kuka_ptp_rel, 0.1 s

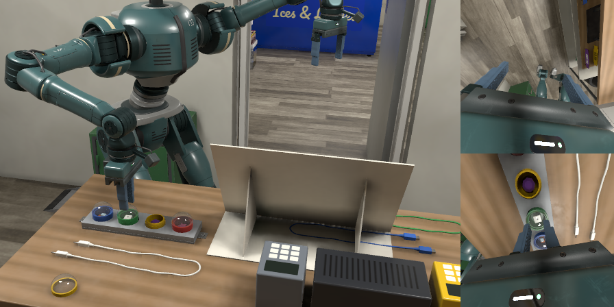R joints 99 69 -114 92 -87 75 -12, 452 -423 853, 0 0 -100, 56 -83 0, 26. L joints 126 45 -113 82 -66 98 -147, 500 290 1095, 0 0 -100, 0 -100 0, 110. Torso joints 352. Base. Camera 1387 -963 1492, -65 62 -43, 69 73 1

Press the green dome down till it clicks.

R: PTP_REL {A1 -0.06, A2 -0.02, A3 -0.02, A4 -0.03, A5 -0.01, A6 -0.07, A7 0.00}
R: GRIP(22.9)
